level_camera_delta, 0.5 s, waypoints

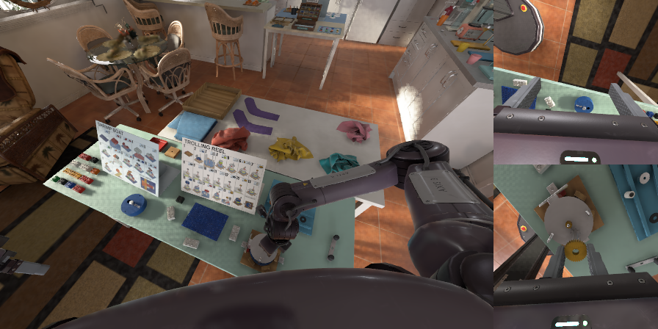R 96 669 153, 0 100 0, 76 -1 65, 34. L -558 496 68, 0 100 0, -98 0 20, 110. Base. Camera 851, 0 79 61, 100 0 0

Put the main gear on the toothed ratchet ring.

R500514499500500500497 L500500499500500500500 B500500500
